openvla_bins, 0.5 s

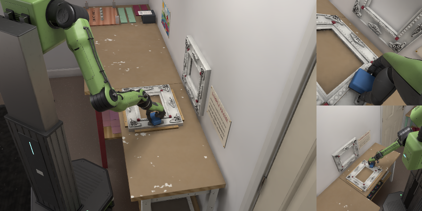R -18 71 1659, -3 77 64, 88 -28 38, 38, tips 15 19 124, 24 72 125, 6 73 125, -11 43 56. Base. Camera 1171, 3 -77 -64

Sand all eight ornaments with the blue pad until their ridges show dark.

111 130 125 128 115 118 62 128 128 128 128 128 128 128 128 128 128 128 128 128 128 128
